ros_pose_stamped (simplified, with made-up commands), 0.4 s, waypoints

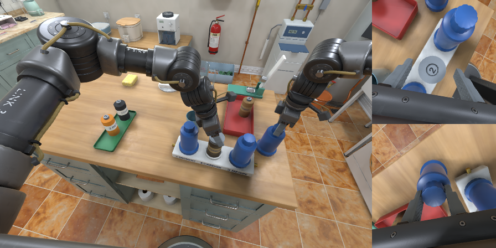R 556 -317 152, 0 1 -100, -89 45 0, 41. L 498 -80 172, 6 -41 -91, -99 -13 0, 80. Base. Head 5 49. Camera 129 6 635, 65 6 -75, 9 -100 0
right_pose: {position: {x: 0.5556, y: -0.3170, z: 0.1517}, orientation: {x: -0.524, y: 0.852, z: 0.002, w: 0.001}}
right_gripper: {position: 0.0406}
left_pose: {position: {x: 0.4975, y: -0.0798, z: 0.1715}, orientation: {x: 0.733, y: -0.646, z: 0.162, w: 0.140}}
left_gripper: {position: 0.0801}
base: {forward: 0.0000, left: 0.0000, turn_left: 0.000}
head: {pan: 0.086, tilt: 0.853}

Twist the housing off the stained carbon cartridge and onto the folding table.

right_pose: {position: {x: 0.5557, y: -0.3167, z: 0.1416}, orientation: {x: -0.524, y: 0.852, z: 0.002, w: 0.002}}
right_gripper: {position: 0.0296}
left_pose: {position: {x: 0.4968, y: -0.0792, z: 0.1717}, orientation: {x: 0.733, y: -0.646, z: 0.162, w: 0.141}}
